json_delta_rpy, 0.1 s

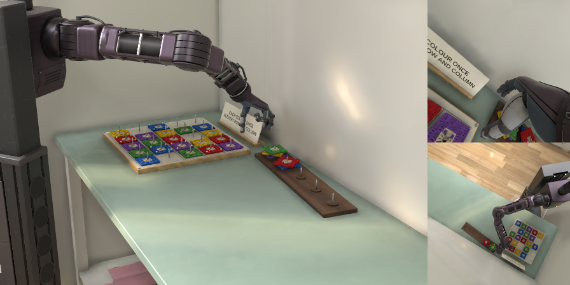R 423 -513 80, 0 0 -100, 74 -67 0, 69, tips 12 -1 104, 20 80 105, 5 80 105, -8 34 55, -17 33 50. Base. Camera -1325 -1217 717, 85 41 -34, 43 -90 -1

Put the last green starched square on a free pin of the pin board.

{"arm": {"position": {"x": -8.4, "y": -17.7, "z": -2.4}, "grip": 0.86}}
